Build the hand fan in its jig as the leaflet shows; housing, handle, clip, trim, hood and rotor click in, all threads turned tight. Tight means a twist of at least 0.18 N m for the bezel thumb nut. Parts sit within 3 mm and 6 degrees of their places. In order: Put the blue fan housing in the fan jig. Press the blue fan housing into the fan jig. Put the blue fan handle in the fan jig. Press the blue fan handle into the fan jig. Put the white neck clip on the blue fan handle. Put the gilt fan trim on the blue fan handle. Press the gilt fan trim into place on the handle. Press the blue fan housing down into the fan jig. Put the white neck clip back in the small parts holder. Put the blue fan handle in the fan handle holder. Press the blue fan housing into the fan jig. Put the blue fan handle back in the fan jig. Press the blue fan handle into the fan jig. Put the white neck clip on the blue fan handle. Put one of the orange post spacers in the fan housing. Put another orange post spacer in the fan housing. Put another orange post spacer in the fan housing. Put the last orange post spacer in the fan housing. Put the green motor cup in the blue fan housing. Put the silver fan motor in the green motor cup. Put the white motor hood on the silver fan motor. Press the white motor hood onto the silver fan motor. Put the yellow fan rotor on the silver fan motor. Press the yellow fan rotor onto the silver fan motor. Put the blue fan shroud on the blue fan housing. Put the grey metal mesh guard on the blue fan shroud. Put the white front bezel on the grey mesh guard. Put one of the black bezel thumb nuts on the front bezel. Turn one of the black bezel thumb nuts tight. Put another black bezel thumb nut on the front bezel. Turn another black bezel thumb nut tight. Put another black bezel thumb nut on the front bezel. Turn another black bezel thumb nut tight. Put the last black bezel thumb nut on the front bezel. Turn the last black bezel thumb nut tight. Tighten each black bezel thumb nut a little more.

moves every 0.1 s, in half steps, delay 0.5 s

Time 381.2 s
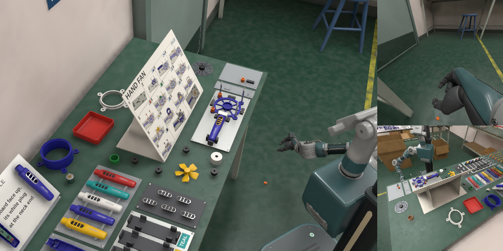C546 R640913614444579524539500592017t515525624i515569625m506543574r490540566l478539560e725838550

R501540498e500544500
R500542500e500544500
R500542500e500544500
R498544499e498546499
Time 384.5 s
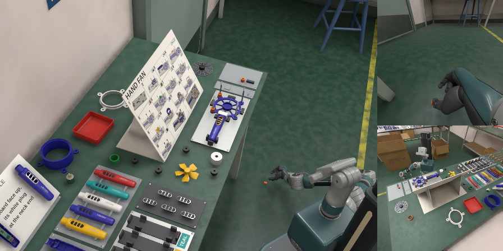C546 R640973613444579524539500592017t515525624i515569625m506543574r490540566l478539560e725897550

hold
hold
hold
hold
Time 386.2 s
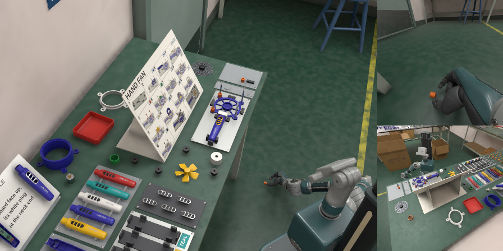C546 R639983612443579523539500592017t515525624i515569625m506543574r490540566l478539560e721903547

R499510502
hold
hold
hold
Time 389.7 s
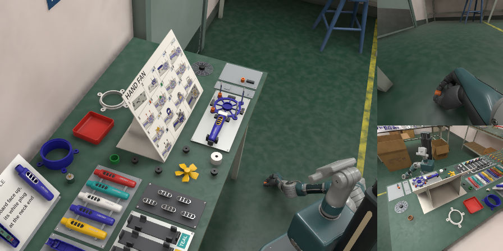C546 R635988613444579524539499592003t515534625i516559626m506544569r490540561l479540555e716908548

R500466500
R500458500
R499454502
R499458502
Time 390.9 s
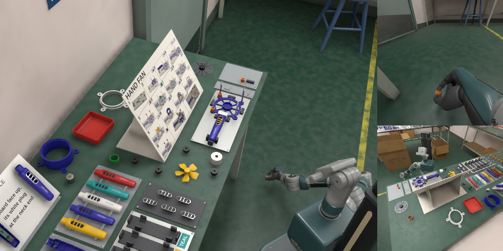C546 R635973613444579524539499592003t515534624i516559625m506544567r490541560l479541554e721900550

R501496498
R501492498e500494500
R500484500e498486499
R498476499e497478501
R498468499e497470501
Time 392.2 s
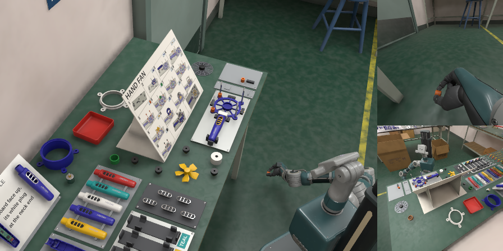C546 R635964613444579524539499592003t515533624i516559625m506544567r490541560l479541554e722891551

R500454500e498456499
R501454498e500456500
R501452498e500456500
R500454500e498456499
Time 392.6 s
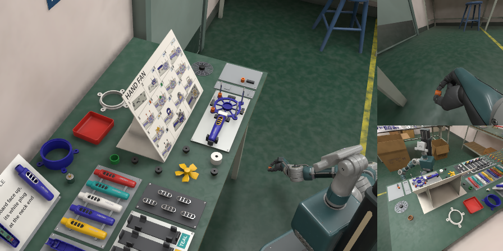C546 R635953613444579524539499592003t515533624i516559625m506544567r490541560l479541554e722882551

R500454500t502505499i500496499e497456501
R498456499e497458501
R498454499e500458500
R500454500e500458500
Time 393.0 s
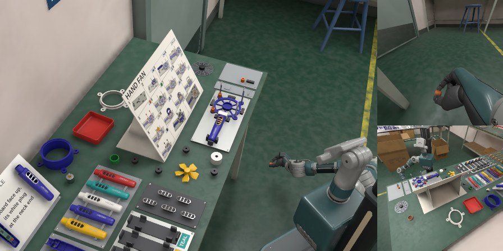C546 R635944613444579524539499592003t515533624i516559625m506544567r490541560l479541554e722872551

R501456498e500458500
R501458498e498458499
R500456500e498456499
R500454500e498454499
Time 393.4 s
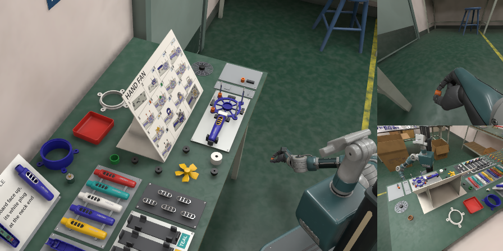C546 R635935613444579524539499592003t516534625i516560625m506544567r490541560l479541554e722863551

R500452500e499454502
R499456497e499458502
R500456500t499505499i501495499e500460500
R500456500e500458500
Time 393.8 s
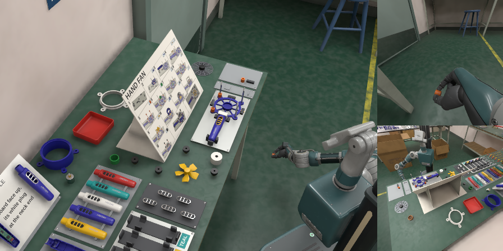C546 R635926613444579524539499592003t517534625i516560626m506544567r490541560l479541554e722854551

R500454500e500458500
R499456497e500460500
R499460497e498460499
R501458498e498458499
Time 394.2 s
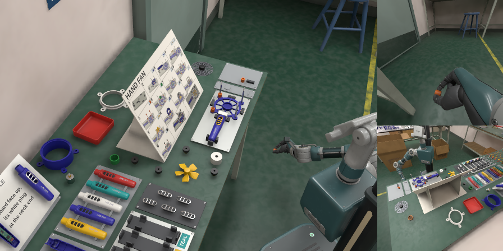C546 R635917613444579524539499592003t517534625i516560626m506544567r490541560l479541554e722845551

R500454500e500456500
R500454500e500458500
R500458500e498458499
R501460498e498458499
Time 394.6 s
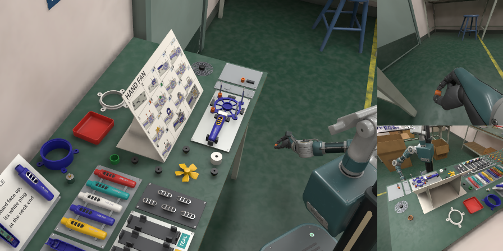C546 R635908613444579524539499592003t515534625i516560626m506544567r490541560l479541554e722836551

R499464497e496460500
R499472497e496468500
R498480499e496478498
R501488498
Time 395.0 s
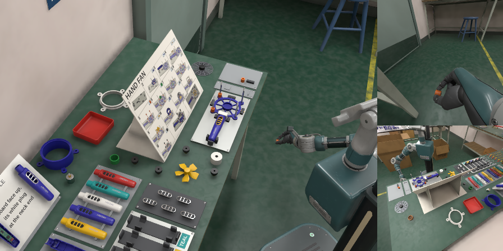C546 R635899613444579524539499592003t515534625i516560626m506544567r490541560l479541554e722827551

hold
R500496500
hold
hold
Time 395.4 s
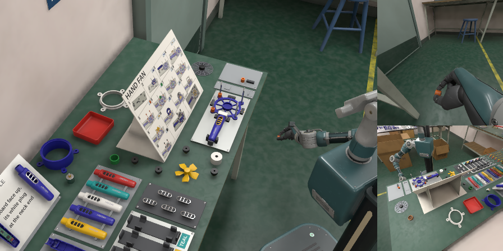C546 R635892613444579524539499592003t515534625i516560626m506544567r490541560l479541554e721819551

hold
R501496498
R501492498e500494500
R501484498e499486502
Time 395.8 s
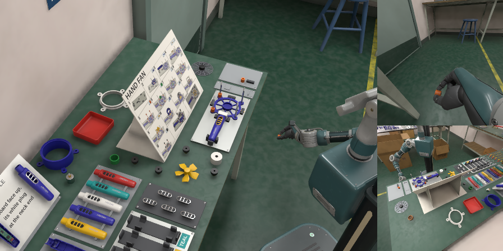C546 R635891613444579524539499592003t515534625i516560626m506544567r490541560l479541554e721818550

R498476499e497476501
R498468499e498470499
R499460497e498462499
R501454498e500456500
R500448500e502452501
R500442500e504450502
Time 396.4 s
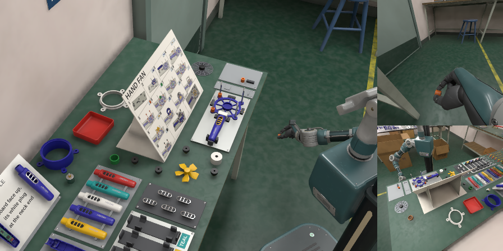C546 R635889613444579524539499592003t515534625i516560626m506544567r490541560l479541554e721816551

R499444497e504452502
R501450498e502456501
R501460498e498460499
R500456500e498456499
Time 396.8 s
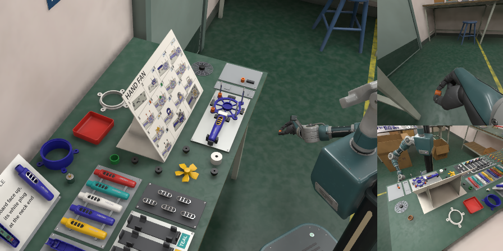C546 R635881613444579524539499592003t515534625i516560626m506544567r490541560l479541554e721809551

R499454497e497454501
R499450497e499454502
R499456497e500458500
R500458500e498460499
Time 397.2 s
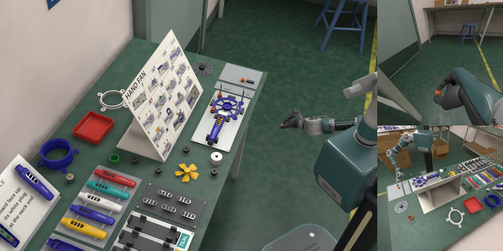C546 R635871613444579524539499592003t515534625i516560626m506544567r490541560l479541554e722799551

R501456498e500458500
R501454498e500456500
R499456497e497456501
R498454499e497456501
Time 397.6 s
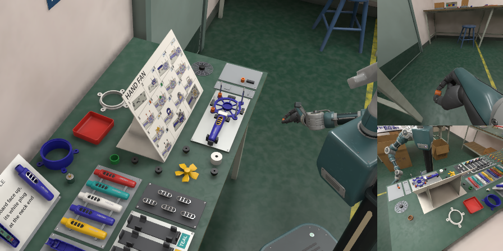C546 R635861613444579524539499592003t515534625i516560626m506544567r490541560l479541554e722789551

R498456499e500456500
R501454498e500456500
R501456498e500456500
R501452498e500456500
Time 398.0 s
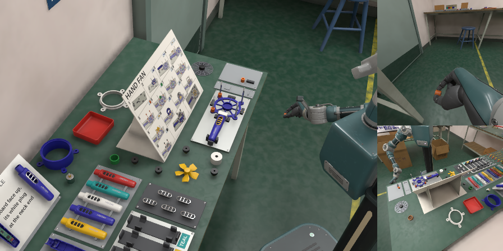C546 R635852613444579524539499592003t515534625i516560626m506544567r490541560l479541554e722781551

R499452497e500456500
R499456497e500456500
R499458497e497458501
R498456499e500458500
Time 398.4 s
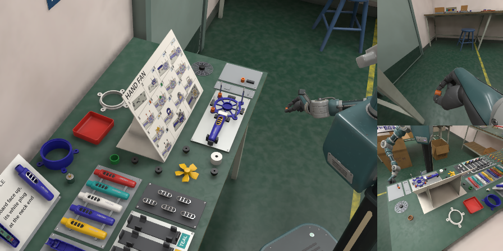C546 R635843613444579524539499592003t515534625i516560626m506544567r490541560l479541554e722771551

R500454500e500458500
R501456498e500458500
R501456498e500458500
R499456497e500458500
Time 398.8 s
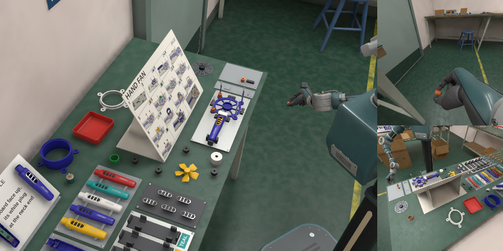C546 R635834613444579524539499592003t515534625i516560626m506544567r490541560l479541554e722762551

R499458497e497458501
R499458497e497456501
R499456497e498456499
R501456498e498456499
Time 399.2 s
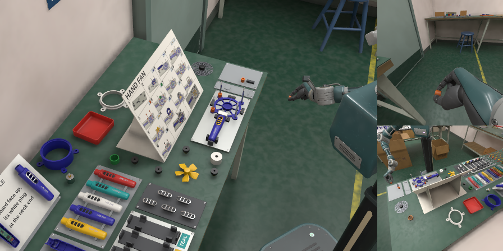C546 R635825614444579524539499592003t515534625i516560626m506544567r490541560l479541554e722753551

R501464498e496460498
R499472497e496468500
R499480497e497480501
hold
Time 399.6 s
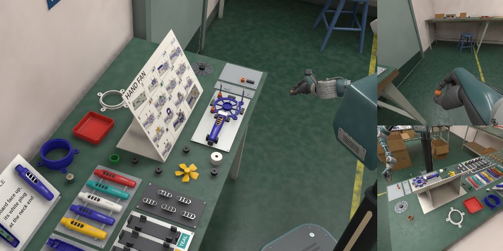C546 R635817613444579524539499592003t515534625i516560626m506544567r490541560l479541554e722745551

hold
R499496497
hold
hold
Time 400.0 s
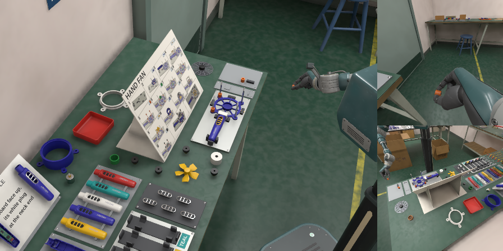C546 R635809613444579524539499592003t515534625i516560626m506544567r490541560l479541554e721736551

hold
R490492492508494497500
R482486486516488494500
R474482478521482491500
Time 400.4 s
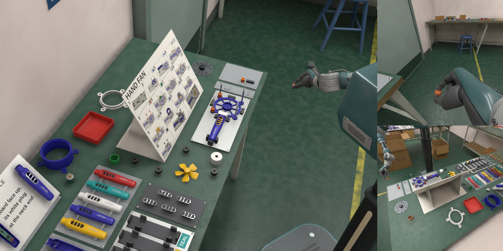C546 R635808613444579524539499592003t515534625i516560626m506544567r490541560l479541554e721735551

R472480479524480490500
R470480479524478490500
R470482479524478490500
R470482479524478489500
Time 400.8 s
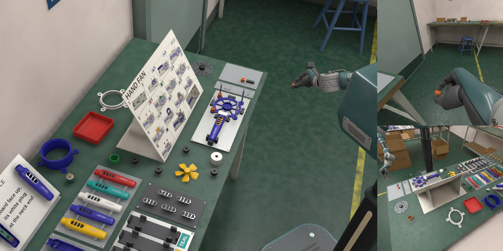C546 R634807613444579525536496593003t515534625i516560626m506544567r490541560l479541554e721735551

R471480477524478489500
R471480477523478488500e496496505
R471482477523478488500
R469480481524478489500
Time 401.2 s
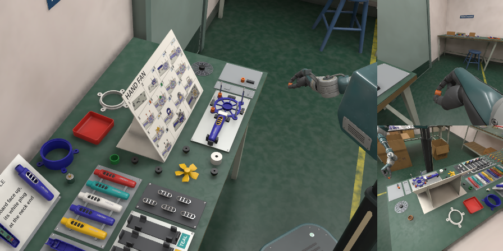C546 R629804609446578530521479595003t515534625i516560626m506544567r490541560l479541554e721737550

R470480479524478489500
R472480479523478488500
R471480477523478488500
R470480479523478488500
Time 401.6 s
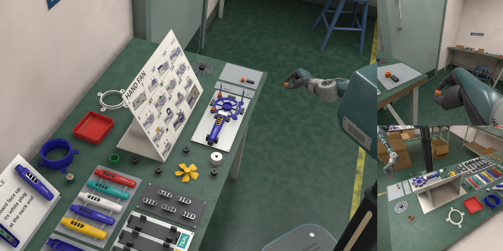C546 R623800605448578534504462592003t515534625i516560626m506544567r490541560l479541554e720738550

R470480479521478485500
R472482479521480485500
R470480479523480486500e490492513
R471480477523478486500
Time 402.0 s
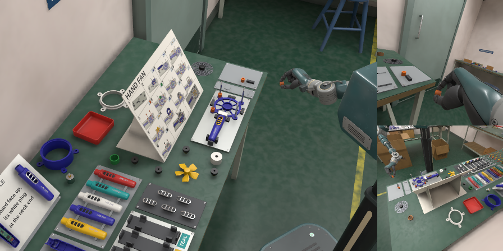C546 R617796602449577539485448584003t515534625i516560626m506544567r490541560l479541554e719738550

R470480479521478485500
R473482478521480485500
R470480479521480485500
R471482477522480483500
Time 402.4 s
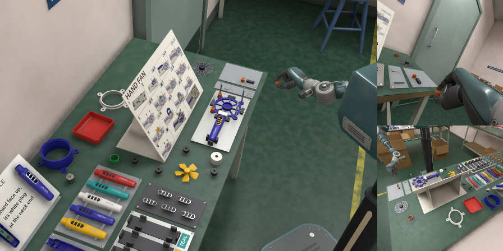C546 R611793598450575543467438571003t515534625i516560626m506544567r490541560l479541554e717737551

R470480479522478483500
R472480479520480483500
R472482479520480483500
R471482477520480483500e483482519
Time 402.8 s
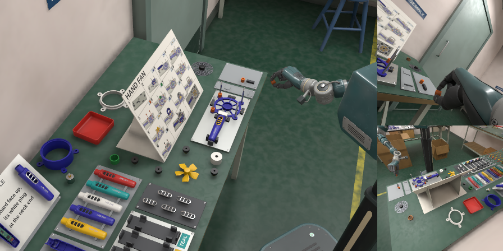C546 R605789594452574548451432555003t515534625i516560626m506544567r490541560l479541554e715736554

R471480477520480483500
R470480479521480481500
R470482479521480481500
R471482477521480481500
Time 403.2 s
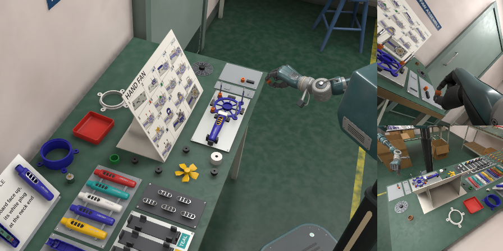C546 R599785590454572551435433536003t515534625i516560626m506544567r490541560l479541554e713734556

R471482477519480480500
R470480479519482480500
R472480479521482481500
R471482477521482481500e467464527
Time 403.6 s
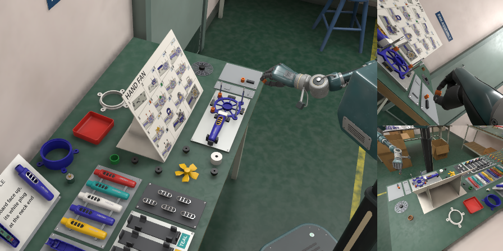C546 R593781586456570556423438516003t515534625i516560626m506544567r490541560l479541554e710731560

R471482477519482480500
R470480479517482479500
R472482479518482477500
R470482479520482478500
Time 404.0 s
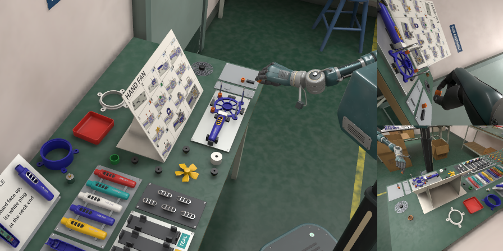C546 R587778583457568560414449497003t515534625i516560626m506544567r490541560l479541554e705726565

R471482477520482478500
R471484477518482477500
R473488478518482477500
R475504481517486481500
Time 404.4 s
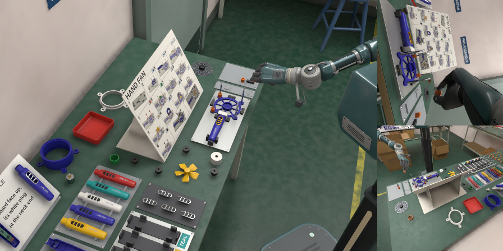C546 R581774579459566563409464479003t515534625i516560626m506544567r490541560l479541554e697719570

R480520485513488484500
R487526490e467492501
R493522495503498497500e483502499
R500512496501500498500e496508498
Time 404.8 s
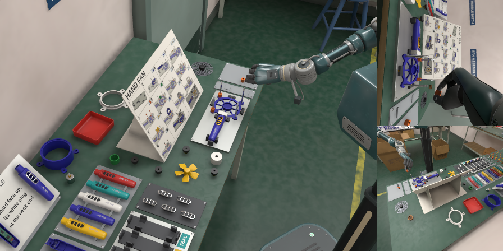C546 R575771575461563567409482463003t515534625i516560626m506544567r490541560l479541554e687709575

Re503506499
hold
hold
hold
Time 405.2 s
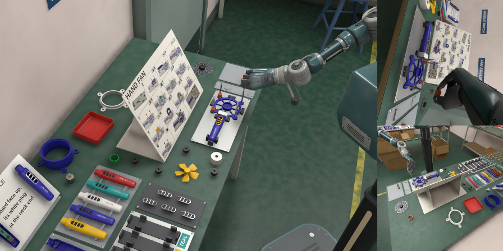C546 R571774573462561569410494456003t515534625i516560626m506544567r490541560l479541554e678704576

hold
hold
R498500495
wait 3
R501506498
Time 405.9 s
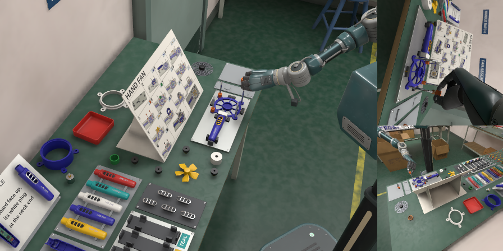C546 R571775573462562569410495456003t515534625i516560626m506544567r490541560l479541554e678705576

R501512498
R499514497
R499512497
R500512496
R500512496
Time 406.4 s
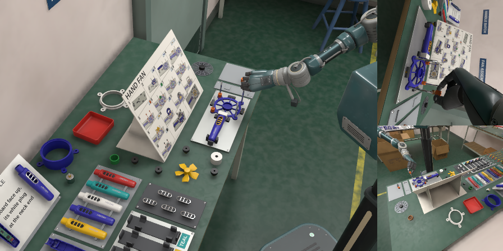C546 R571776572462562569410495456003t515534625i516560626m506544567r490541560l479541554e678705576

R499506497
hold
hold
R499518497t502505498
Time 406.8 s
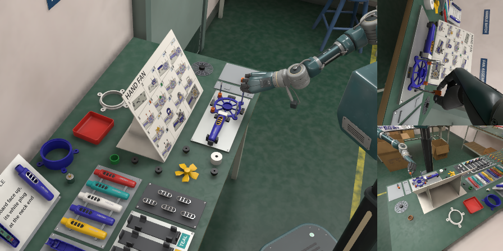C546 R571778572462562569410495456003t515534625i516560626m506544567r490541560l479541554e678708575

R499536497
R499548497e498536490
R501550498i501494498e496534490
R499546497t499504499r500501499e497536488
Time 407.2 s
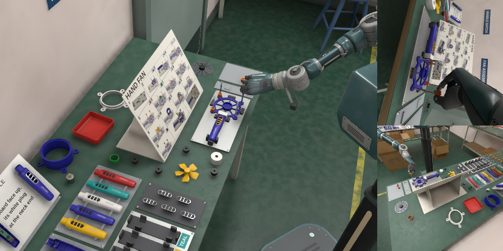C546 R571780572462562569410495456003t515534625i516560626m506544567r490541560l479541554e678709575

R499542497t499504499i500497499m500501499l500500499e498532488
R501534498t499501500i499500500e499524491
R499524497
R498516499i500501500m500500501l500500501
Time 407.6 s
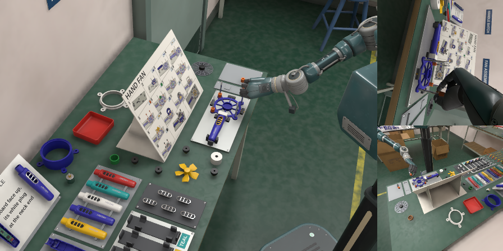C546 R571786572462562569410495456000t516536623i516557625m506544567r490541560l479541554e677714574

R498512499r500500501
hold
R499502497i500499500
hold
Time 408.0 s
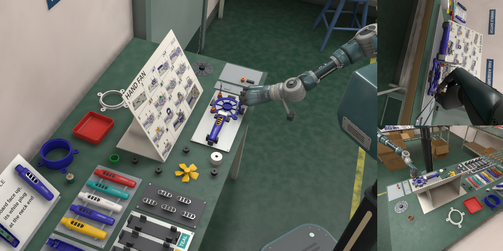C546 R572795572462562569410495456000t515538623i517554624m506544567r490542559l478541553e676720572

R499500497
hold
hold
hold
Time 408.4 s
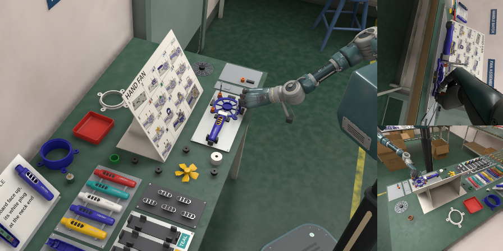C546 R571797572462562569410495456000t515538623i517555624m507544567r490542560l478541554e676722571

Rt500501500
Rt500499500i500501500
Rt500498500i500502500
Rt500497500i499503500
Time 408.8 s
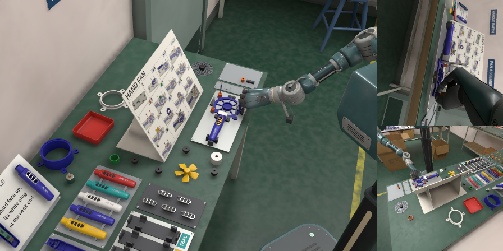C546 R571797572462562569410495456000t515538623i516554624m507544567r490542560l478541554e676722571

Rt500497500i499504500
Rt500493501i499509501m500500502r500500502l500500502
Rt500493501i499509501
Rt500494501i499507501m500500502
